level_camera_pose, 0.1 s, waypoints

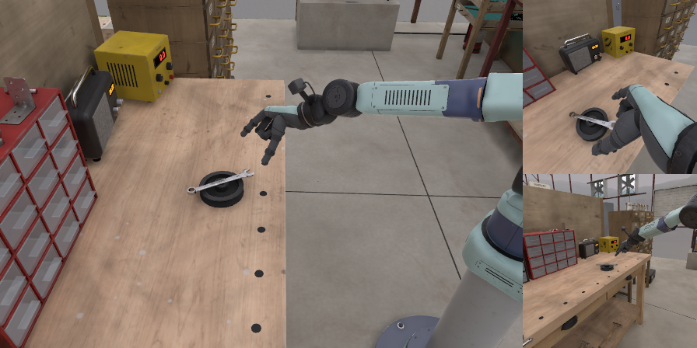R -12 571 773, -60 74 -30, -45 0 89, 70, tips 16 -11 123, 15 105 124, 7 43 74, -10 41 66, -22 39 60. Camera 705, 0 65 76, 100 0 0
R497643443440574470455500589070t500500500i500500500m500500500r500500500l500500500

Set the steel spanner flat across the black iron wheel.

R498641443440574470455500589071t500499500i500501500m500500499l501500500
